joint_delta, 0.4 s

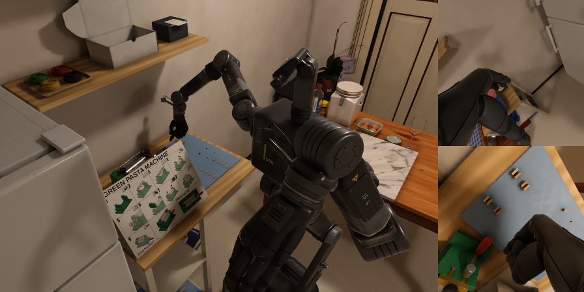R joints 59 122 -107 87 137 -48 97, 110 -667 130, 75 32 -59, -56 -18 -81, 0, tips 21 44 80, 18 45 124, 6 43 75, -10 40 66, -23 38 60. L joints 114 36 -48 63 63 -113 17, 513 322 622, 0 0 -100, -100 0 0, 96, tips 15 12 123, 21 -106 124, 4 -106 125, -13 -107 122, -28 -104 102. Torso joints 362. Base. Camera 746 514 1090, -50 -62 -61, -77 63 -2

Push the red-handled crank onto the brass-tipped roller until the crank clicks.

R518568484488513446432500t500501500i499503501m500501500r500500500l501500500 L500499500500500500500500 B500500500
